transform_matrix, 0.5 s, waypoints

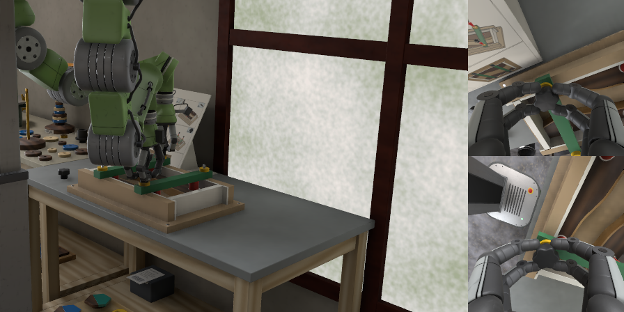R 335 12 881, 0 -1 -100, 92 40 0, 13, tips 18 -15 128, 18 14 129, -18 15 129, -18 -14 128. L 548 194 887, 0 0 -100, -40 -92 0, 14, tips 18 16 129, 18 -15 129, -18 -15 129, -18 16 129. Base. Camera -623 -1185 1333, 71 66 -24, 69 -73 4
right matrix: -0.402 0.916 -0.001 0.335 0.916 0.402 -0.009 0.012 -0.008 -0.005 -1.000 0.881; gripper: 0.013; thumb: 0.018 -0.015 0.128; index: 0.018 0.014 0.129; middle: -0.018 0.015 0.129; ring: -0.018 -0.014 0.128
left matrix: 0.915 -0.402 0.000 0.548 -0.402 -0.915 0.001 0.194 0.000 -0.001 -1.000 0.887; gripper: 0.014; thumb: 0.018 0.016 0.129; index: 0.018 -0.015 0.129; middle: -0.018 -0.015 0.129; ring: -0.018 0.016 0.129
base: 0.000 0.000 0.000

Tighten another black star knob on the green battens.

right matrix: -0.386 0.923 -0.001 0.335 0.923 0.386 -0.010 0.012 -0.009 -0.005 -1.000 0.882; gripper: 0.000; thumb: 0.019 -0.008 0.125; index: 0.019 0.006 0.126; middle: -0.017 0.004 0.123; ring: -0.017 -0.005 0.123
left matrix: 0.931 -0.365 -0.001 0.548 -0.365 -0.931 -0.002 0.194 0.000 0.002 -1.000 0.888; gripper: 0.017; thumb: 0.018 0.017 0.130; index: 0.018 -0.016 0.129; middle: -0.018 -0.016 0.129; ring: -0.018 0.017 0.129
